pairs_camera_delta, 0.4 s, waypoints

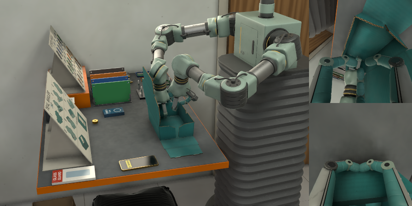R 41 61 2035, 10 87 49, 95 6 -30, 5, tips 0 -9 129, 6 1 128, -14 10 131. L 100 10 1842, -6 69 72, -33 66 -67, 20, tips 0 21 131, 14 -8 130, -14 -8 130. Base. Camera 887, -3 -91 -40

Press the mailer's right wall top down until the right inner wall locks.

R: position x=+2 y=+5 z=+3 rotation rx=+0.6 ry=-0.2 rz=-0.3 grip=-1 thumb thumb_x=+0 thumb_y=+15 thumb_z=-11 index index_x=-17 index_y=-8 index_z=-17 middle middle_x=+25 middle_y=-16 middle_z=-23 | L: position x=-1 y=+1 z=-3 rotation rx=-0.5 ry=-0.1 rz=-0.3 grip=+10 thumb thumb_x=+0 thumb_y=+2 thumb_z=+1 index index_x=+6 index_y=-4 index_z=+3 middle middle_x=-5 middle_y=-3 middle_z=+3 | base forward=+0 left=+0 turn_left=+0.0
